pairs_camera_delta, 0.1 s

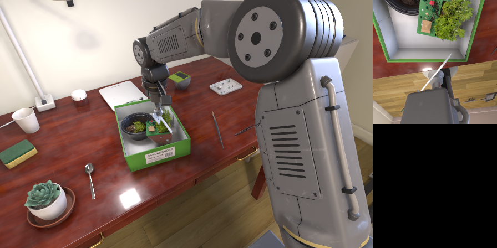R -86 -31 661, 0 76 65, 80 -39 46, 0. Base. Camera 582, 1 -76 -65

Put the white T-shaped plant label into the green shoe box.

position x=-24 y=+12 z=-4 rotation rx=+0.2 ry=-6.5 rz=-5.5 | base forward=+0 left=+0 turn_left=+0.0
